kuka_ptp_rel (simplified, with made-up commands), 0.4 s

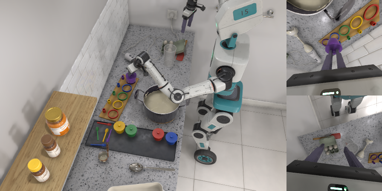R joints 147 45 -111 105 129 -100 75, 372 -215 1194, 7 -2 -100, 32 95 0, 85. L joints 79 35 -37 72 66 -100 -8, 645 269 1111, 42 -26 -87, 53 85 0, 16. Torso joints 365. Base. Camera 211 1375 2320, 19 -60 -77, -96 -29 -1

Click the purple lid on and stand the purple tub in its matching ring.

L: PTP_REL {A1 -2.12, A2 -8.61, A3 -3.00, A4 -8.68, A5 -0.73, A6 6.75, A7 -10.04}
L: GRIP(0.0)
